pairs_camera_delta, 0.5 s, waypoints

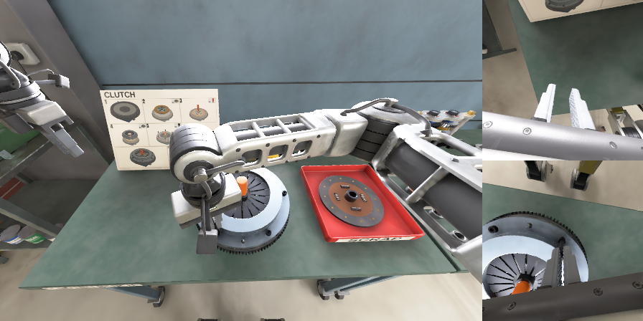R -59 139 355, 0 71 71, -91 29 -29, 5. L -419 -27 396, 0 71 70, 94 24 -25, 24. Base. Head 0 45. Camera 494, 0 -71 -71

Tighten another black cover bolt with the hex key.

R: position x=+4 y=+0 z=+0 rotation rx=+0.0 ry=+24.8 rz=+24.6 grip=-5 | L: position x=+0 y=+0 z=+0 | base forward=+0 left=+0 turn_left=+0.0
